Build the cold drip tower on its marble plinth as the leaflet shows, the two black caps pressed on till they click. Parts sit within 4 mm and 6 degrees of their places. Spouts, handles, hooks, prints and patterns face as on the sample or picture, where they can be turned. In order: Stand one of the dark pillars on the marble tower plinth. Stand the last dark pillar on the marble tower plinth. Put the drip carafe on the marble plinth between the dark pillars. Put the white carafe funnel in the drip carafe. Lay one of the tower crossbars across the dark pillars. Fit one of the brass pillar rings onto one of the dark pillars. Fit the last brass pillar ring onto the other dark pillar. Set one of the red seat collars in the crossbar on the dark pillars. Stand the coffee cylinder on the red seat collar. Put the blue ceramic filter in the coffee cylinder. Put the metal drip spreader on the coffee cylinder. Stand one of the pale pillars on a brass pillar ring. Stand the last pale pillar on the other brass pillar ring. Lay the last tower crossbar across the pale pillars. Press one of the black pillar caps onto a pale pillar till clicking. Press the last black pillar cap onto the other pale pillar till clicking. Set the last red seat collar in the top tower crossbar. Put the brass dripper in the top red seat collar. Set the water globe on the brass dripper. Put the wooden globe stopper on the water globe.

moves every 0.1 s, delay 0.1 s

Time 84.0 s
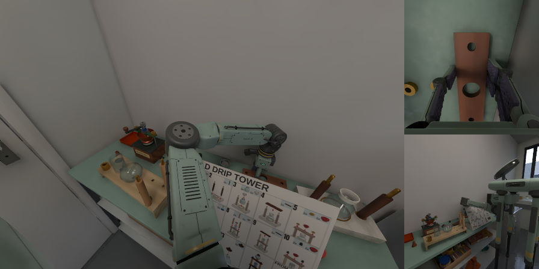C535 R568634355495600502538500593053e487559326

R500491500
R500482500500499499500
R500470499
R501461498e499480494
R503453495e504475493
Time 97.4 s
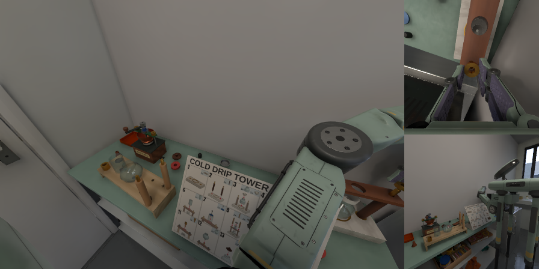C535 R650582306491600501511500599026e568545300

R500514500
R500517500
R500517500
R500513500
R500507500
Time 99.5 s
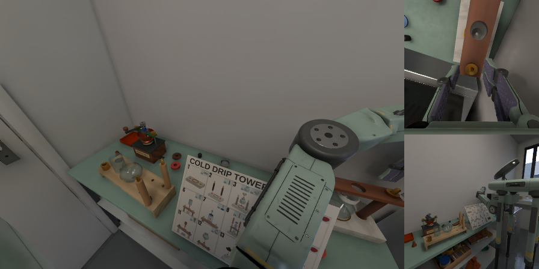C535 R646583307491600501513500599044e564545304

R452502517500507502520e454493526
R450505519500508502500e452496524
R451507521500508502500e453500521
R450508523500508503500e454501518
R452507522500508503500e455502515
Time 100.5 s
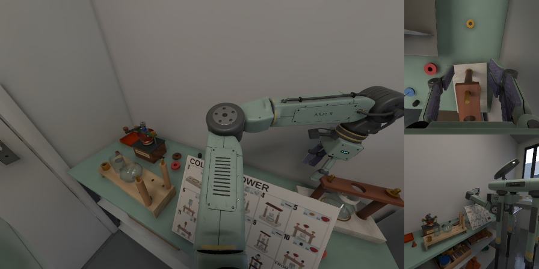C535 R596590327487599506539499592064e515544324

R455523517500506502500e458514503
R460525515500505501500e461515501
R467526512500505501500e468514500
R478522508
R486517505500502501500
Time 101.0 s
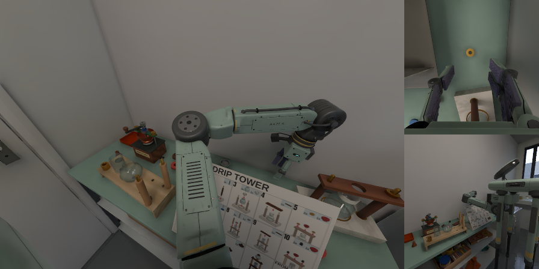C535 R574601335486599508549500587064e493551325

R495508502
R498503501
R500500500
hold
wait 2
Re500491497
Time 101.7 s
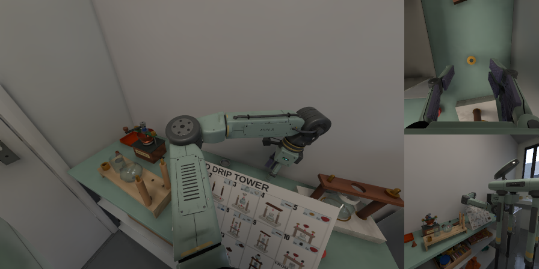C535 R571606337485599508550500586064e490554325

Re499479493
Re500470489
Re501467487
Re502467485
Re504469485
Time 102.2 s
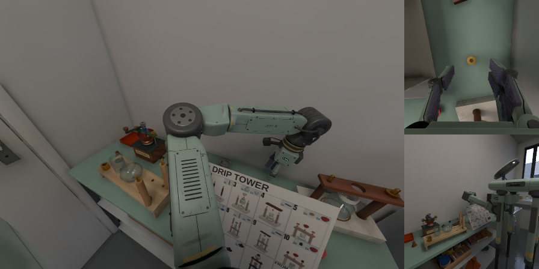C535 R571606337485598509550500586064e490543321

Re503477488
hold
hold
R500508500e498511506
R500517500e497524512
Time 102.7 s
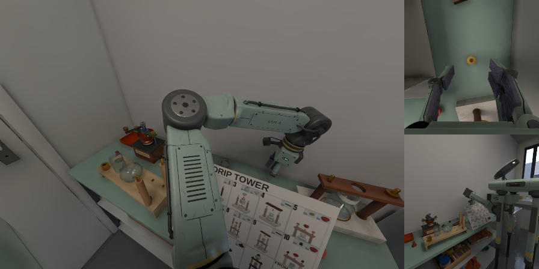C535 R571606337485599509550500586064e491534317

R500527500e496536517
R500533500500500500478e497542518
R500536499e499535514
R500535499
R500531500
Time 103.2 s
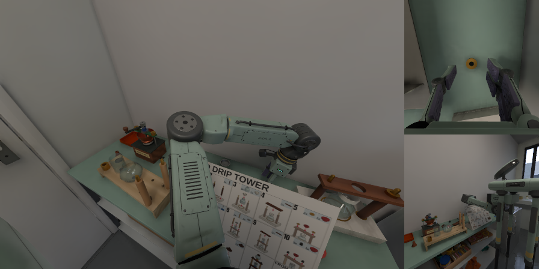C535 R570622337485599508551500586052e490550324

R500527500
R500521500
R500515500
R500507500
hold
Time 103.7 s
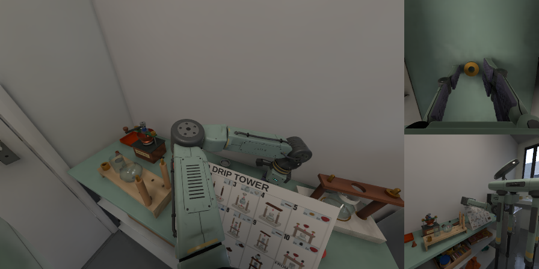C535 R571633337485599508551500586042e491558326

R500500500
R500500500500500500472
hold
hold
hold
hold
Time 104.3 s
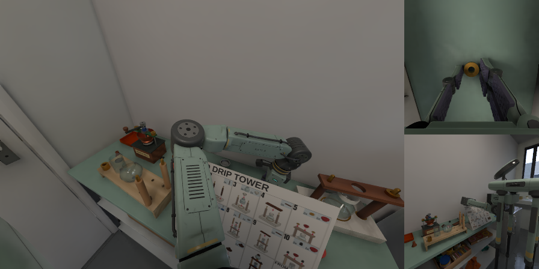C535 R571633337485599509551500586027e491558327

hold
hold
hold
R500499500
R500492500e500493498
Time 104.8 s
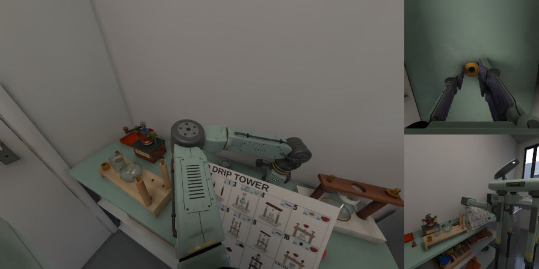C535 R571633337485599509551500586026e491558327

R500484500e500489497
R501477499e499486496
R504473498500499500500
R511466495501497501500
R519459492501494501500
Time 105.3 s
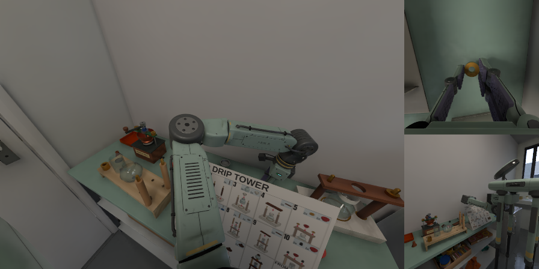C535 R572623336485599509550500587026e491553325

R525458488501492502500e528478497
R528459486500491502500e533477495
R530460485501490502500e535477493
R529460485501490502500e534483494
R529459485501490501500e534493497
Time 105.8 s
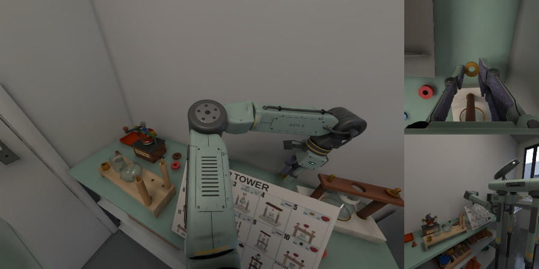C535 R584603330481598508537500593026e505542323

R528460485500490501500e533495496
R529461485500490500500e534490492
R532463486500491499500e534486489
R535474487500491498500e534491489
R535488490499492497500e531497492
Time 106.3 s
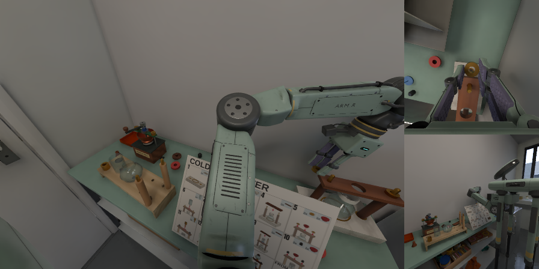C535 R601581322480598504519500598026e523537319

R527500493500495497500
R518505496500497497500
R508505498
hold
hold
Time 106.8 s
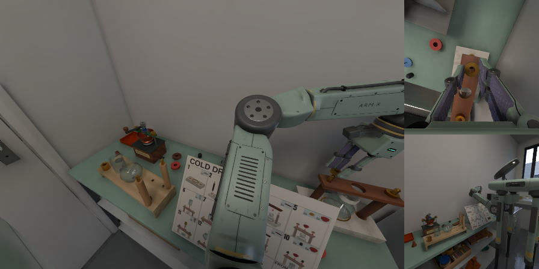C535 R612581319483599502511500599026e533537317

hold
hold
R500503500
R499505500
R499508500
R500510500
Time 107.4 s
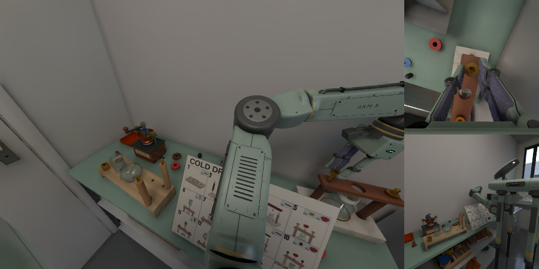C535 R611582319483599502512500599026e533537317

R500514500
R500517500
R500517500e499504502
R501513500
R500507500
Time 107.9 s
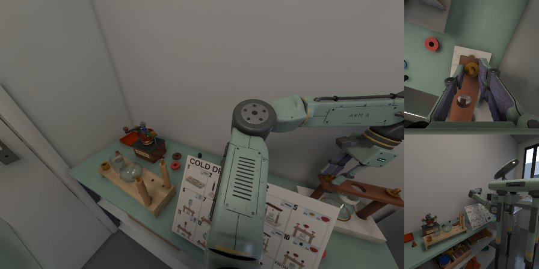C535 R611590319483598502512500599026e532540319

hold
R500500500
hold
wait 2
R500500500500499500518
hold
